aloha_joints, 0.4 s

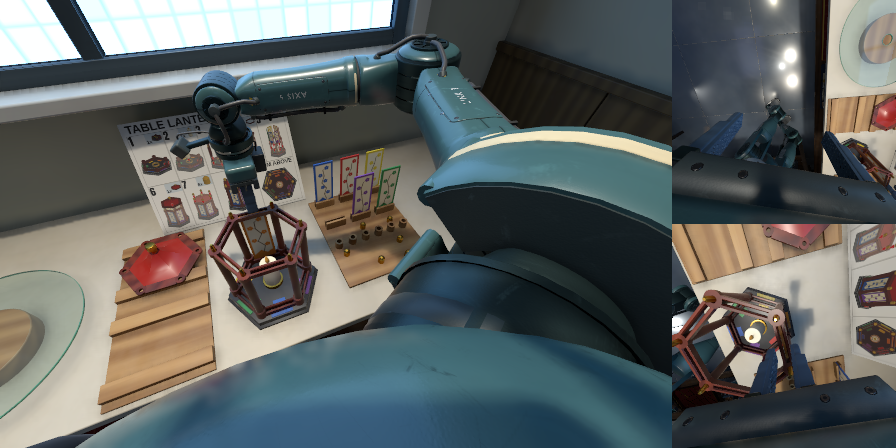R joints 92 51 -96 99 -89 85 -15, 478 -250 996, 1 1 -100, 89 -46 1, 20. L joints 146 77 -111 122 -61 112 -87, 300 332 1200, -1 0 -100, 70 -71 0, 110. Torso joints 446. Base. Head -49 48. Camera 81 -60 1372, 44 -51 -74, -76 -66 0
[2.544, 1.347, -1.937, 2.134, -1.059, 1.949, -1.516, 1.00, 1.611, 0.899, -1.677, 1.731, -1.561, 1.479, -0.259, 0.18, 0.446, 0.000, 0.000, 0.000, -0.856, 0.832]

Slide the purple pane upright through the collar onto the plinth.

[2.544, 1.347, -1.937, 2.134, -1.059, 1.949, -1.516, 1.00, 1.636, 1.084, -1.653, 1.776, -1.542, 1.531, -0.403, 0.18, 0.446, 0.000, 0.000, 0.000, -0.855, 0.832]
